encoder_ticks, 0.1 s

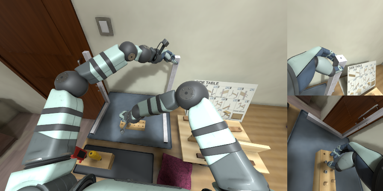R joints 111 -14 50 95 24 16 -32, 425 165 94, 1 1 -100, 64 77 1, 18, tips 12 24 104, 20 54 105, 5 55 105, -8 34 55. L joints 106 16 95 73 36 0 -5, 624 -114 446, -2 -88 -47, -100 2 -1, 19, tips 13 -22 104, 20 -54 106, 5 -54 105, -8 -36 47. Torso joints 708. Base. Head 6 48. Camera 134 9 699, 67 6 -74, 10 -100 0
3308,1884,2617,3128,2321,2231,1689,18,12,24,104,20,54,105,5,55,105,-8,34,55,3259,2235,3133,2877,2463,2049,1990,19,13,-22,104,20,-54,106,5,-54,105,-8,-36,47,708,0,0,2048,2111,2592

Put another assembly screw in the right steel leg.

3296,1879,2608,3124,2315,2240,1686,18,12,24,105,20,54,105,5,55,106,-8,34,55,3259,2234,3133,2876,2464,2048,1991,4,21,-70,73,16,-26,92,4,-30,92,-8,-36,47,708,0,0,2048,2111,2592
